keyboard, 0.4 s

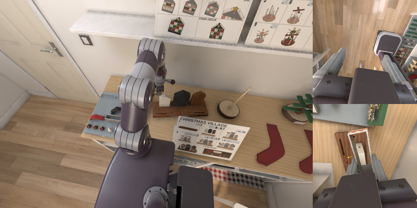R 17 741 553, -2 99 12, -15 -12 98, 33. L -433 621 -453, 0 100 0, 17 0 98, 94. Base. Head -80 59. Camera 962, 0 86 52, 100 0 0

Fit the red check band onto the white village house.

R> d61 f4 s11 i3 e6 x2 L> d1
